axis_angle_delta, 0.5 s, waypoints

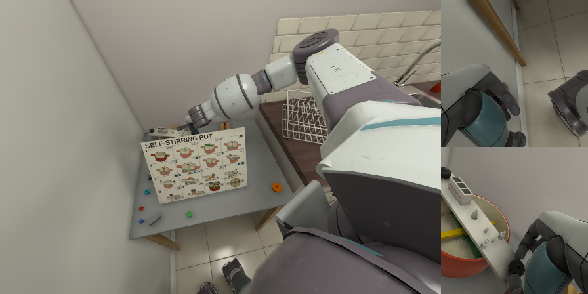R 695 -285 889, 4 -1 -100, 97 -25 4, 16, tips 24 33 133, 26 84 135, 9 54 92. L 80 221 561, -45 -1 -89, -89 0 45, 30, tips 21 -33 153, 30 -83 154, 6 -83 155. Base. Head -36 51. Camera 104 -45 1532, 51 -37 -78, -59 -81 0

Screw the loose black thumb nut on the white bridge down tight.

right position: 0.0 0.0 0.0; gripper: 1.0; thumb: 0.0 0.1 0.0; index: 0.0 -0.9 0.0; middle: 0.0 0.0 0.0
left position: 0.0 0.0 0.0; gripper: 3.0; thumb: 0.0 0.0 0.0; index: 0.0 -0.1 0.0; middle: 0.0 0.0 0.0
base: 0.0 0.0 0.0
